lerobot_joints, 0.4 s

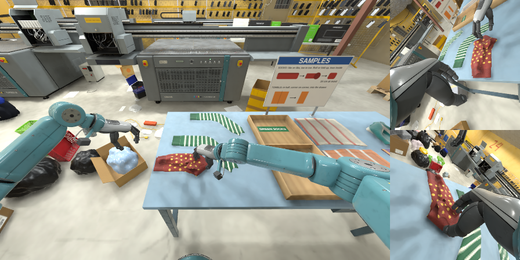R joints 67 34 -84 105 39 -46 36, 489 -32 877, 10 10 -99, 70 70 14, 49, tips 15 15 124, 21 79 126, 4 78 125. L joints 47 52 -30 100 75 -75 -19, 516 280 972, 0 0 -100, -68 73 0, 46, tips 15 -16 125, 21 -77 125, 5 -77 125. Torso joints 322. Base. Head 0 42. Camera 147 0 1384, 74 0 -67, 0 -100 0
{"right_j1.pos": 66.6, "right_j2.pos": 34.4, "right_j3.pos": -84.1, "right_j4.pos": 105.1, "right_j5.pos": 38.8, "right_j6.pos": -46.4, "right_j7.pos": 35.9, "right_grip.pos": 51, "right_thumb_x.pos": 14.8, "right_thumb_y.pos": 14.8, "right_thumb_z.pos": 124.2, "right_index_x.pos": 21.3, "right_index_y.pos": 78.6, "right_index_z.pos": 125.8, "right_middle_x.pos": 3.7, "right_middle_y.pos": 78.5, "right_middle_z.pos": 125.3, "left_j1.pos": 47.0, "left_j2.pos": 51.8, "left_j3.pos": -30.2, "left_j4.pos": 99.9, "left_j5.pos": 75.3, "left_j6.pos": -74.6, "left_j7.pos": -18.7, "left_grip.pos": 48, "left_thumb_x.pos": 15.2, "left_thumb_y.pos": -16.4, "left_thumb_z.pos": 124.8, "left_index_x.pos": 21.4, "left_index_y.pos": -77.1, "left_index_z.pos": 125.5, "left_middle_x.pos": 4.5, "left_middle_y.pos": -77.5, "left_middle_z.pos": 125.2, "t1.pos": 321.5, "forward.pos": 0.0, "left.pos": 0.0, "turn_left.pos": 0.0, "pan.pos": -0.1, "tilt.pos": 42.1}

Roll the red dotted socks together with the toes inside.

{"right_j1.pos": 65.3, "right_j2.pos": 33.4, "right_j3.pos": -85.3, "right_j4.pos": 102.9, "right_j5.pos": 36.8, "right_j6.pos": -44.4, "right_j7.pos": 36.4, "right_grip.pos": 49, "right_thumb_x.pos": 15.5, "right_thumb_y.pos": 15.6, "right_thumb_z.pos": 124.2, "right_index_x.pos": 20.6, "right_index_y.pos": 77.8, "right_index_z.pos": 125.8, "right_middle_x.pos": 3.7, "right_middle_y.pos": 77.5, "right_middle_z.pos": 125.3, "left_j1.pos": 47.0, "left_j2.pos": 51.7, "left_j3.pos": -30.2, "left_j4.pos": 99.9, "left_j5.pos": 75.3, "left_j6.pos": -74.5, "left_j7.pos": -18.8, "left_grip.pos": 48, "left_thumb_x.pos": 15.2, "left_thumb_y.pos": -16.3, "left_thumb_z.pos": 124.8, "left_index_x.pos": 21.5, "left_index_y.pos": -77.2, "left_index_z.pos": 125.4, "left_middle_x.pos": 4.6, "left_middle_y.pos": -77.4, "left_middle_z.pos": 125.2, "t1.pos": 321.7, "forward.pos": 0.0, "left.pos": -0.1, "turn_left.pos": 0.0, "pan.pos": 0.0, "tilt.pos": 42.0}
